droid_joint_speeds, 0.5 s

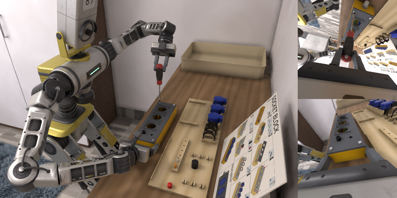R joints 30 63 -49 110 -51 49 -79, 375 -119 31, 4 93 -37, 100 -4 0, 95. L joints 117 75 -98 119 -43 69 -45, 352 172 238, 2 -72 -69, 100 4 -1, 32. Torso joints 319. Base. Camera 675 -836 707, -31 80 -51, 94 34 -4

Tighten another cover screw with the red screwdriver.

[0.00, 0.00, 0.00, 0.00, 0.00, 0.00, 0.00, 0.23, -0.15, -0.44, 0.00, -0.53, 0.32, 0.57, -0.88, 1.00, 0.000, 0.000, 0.000, 0.000]
